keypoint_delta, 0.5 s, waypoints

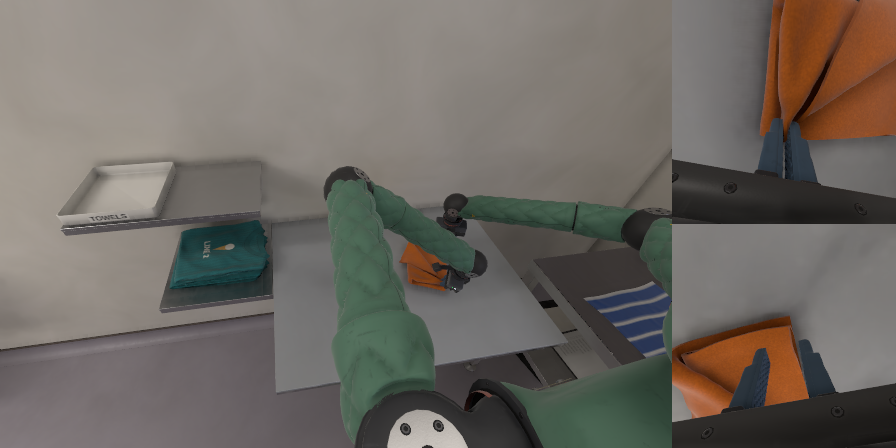R 462 896 881, 10 99 8, 96 -7 -27, 32. L 418 930 706, -10 93 35, 34 -30 89, 5. Base. Camera 966, 1 67 74, 100 -2 0

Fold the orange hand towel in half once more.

R441475512486501475499501490 L500500500499501496502499504 B500500500
